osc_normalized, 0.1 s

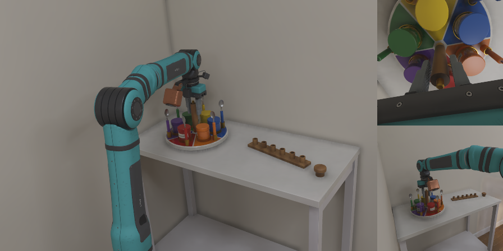R 628 -269 978, 0 0 -100, -63 -78 0, 35. Base. Camera -1040 -204 1690, 91 -2 -42, -7 -99 -11

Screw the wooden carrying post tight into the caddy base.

[0.000, 0.000, 0.000, 0.000, 0.000, 0.000, 0.76, 0.000, 0.000, 0.000]
